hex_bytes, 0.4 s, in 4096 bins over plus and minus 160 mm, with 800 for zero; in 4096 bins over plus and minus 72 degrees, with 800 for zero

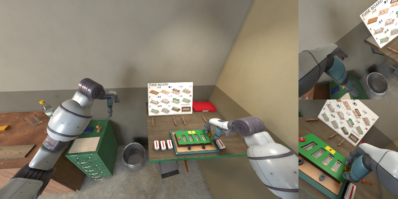R 423 606 404, 0 100 -1, -18 1 98, 25, tips 23 34 153, 34 79 154, 9 81 153. L -251 472 531, 0 100 0, -8 0 -100, 119, tips 21 13 152, 30 -130 154, 6 -130 154. Base. Camera 683, 0 61 80, 100 0 0

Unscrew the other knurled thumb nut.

8389577FB8017FB852E227FC83C7EC800800800800800800800800800800800800000800800800800800800800800800800800800
